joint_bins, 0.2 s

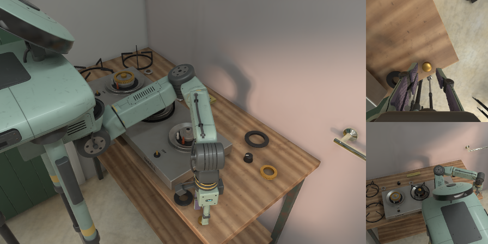R joints 6 107 81 117 -109 -90 -94, 390 -386 52, 0 0 -100, -50 -87 0, 42. Torso joints 609. Base. Camera 25 -737 840, 47 59 -65, 79 -62 1

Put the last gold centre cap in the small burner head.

128 127 130 129 130 129 128 89 128 128 128 128
